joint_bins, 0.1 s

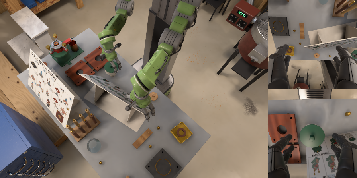R joints -28 -14 28 93 128 137 66, 380 -38 142, 0 0 -100, -1 100 0, 112, tips 19 -64 147, 18 64 147, -18 64 146, -18 -64 147. L joints 18 -9 84 37 120 148 -168, 503 332 313, 0 0 -100, 0 -100 0, 126, tips 18 74 147, 18 -74 147, -18 -74 147, -18 74 147. Torso joints 829. Base. Camera 764 528 1188, -32 -29 -90, -71 70 3

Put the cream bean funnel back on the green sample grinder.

128 129 124 128 132 123 132 216 128 130 128 128 126 128 128 126 128 128 130 128 128 128 128 128 128 128 128 255 128 128 128 128 128 128 128 128 128 128 128 128 128 128 128 128
